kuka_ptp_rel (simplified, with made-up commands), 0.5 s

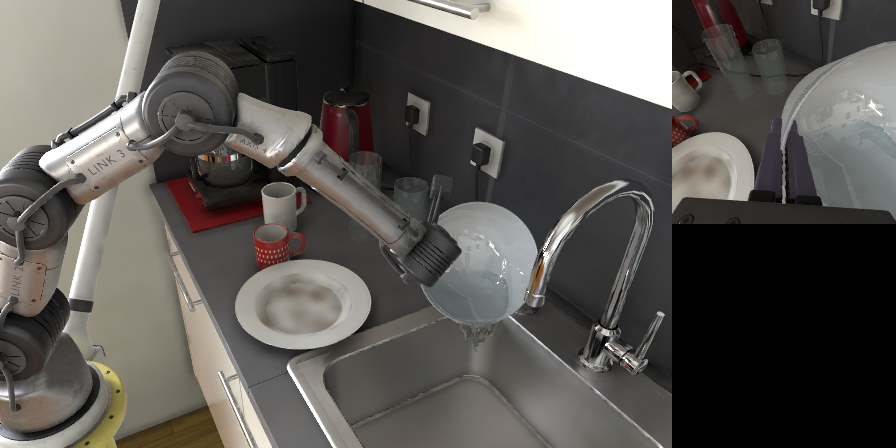R joints -11 23 29 81 73 61 70, 461 294 152, 1 86 -52, 96 -15 -23, 3. Camera 421 -409 625, -11 84 -54, 99 13 0

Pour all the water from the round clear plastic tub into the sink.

PTP_REL {A1 5.85, A2 4.50, A3 3.52, A4 -1.43, A5 9.28, A6 13.38, A7 -9.40}
GRIP(0.1)
